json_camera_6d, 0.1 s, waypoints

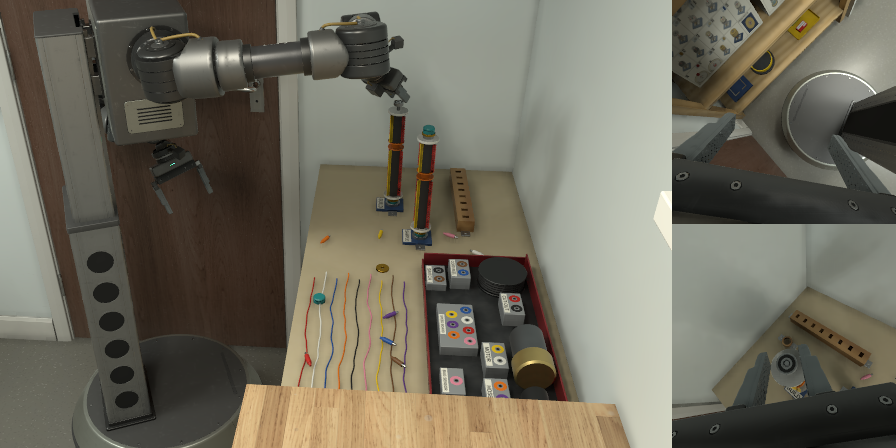R 158 -327 1872, 49 32 81, 72 37 -58, 34. L -396 -67 1994, 39 87 29, -83 47 -29, 110. Base. Camera 1814, 1 -85 -53
{"right": {"position": [0.158, -0.327, 1.872], "rotation": [0.488, -0.872, 0.045, 0.721, 0.373, -0.584], "gripper": 0.034}, "left": {"position": [-0.396, -0.067, 1.994], "rotation": [0.389, 0.126, -0.913, -0.834, 0.469, -0.291], "gripper": 0.110}, "base": [0.000, 0.000, 0.000]}

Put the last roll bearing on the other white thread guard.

{"right": {"position": [0.158, -0.327, 1.873], "rotation": [0.493, -0.869, 0.047, 0.721, 0.378, -0.581], "gripper": 0.034}, "left": {"position": [-0.395, -0.067, 1.994], "rotation": [0.390, 0.126, -0.912, -0.834, 0.469, -0.291], "gripper": 0.110}, "base": [0.000, 0.000, 0.000]}
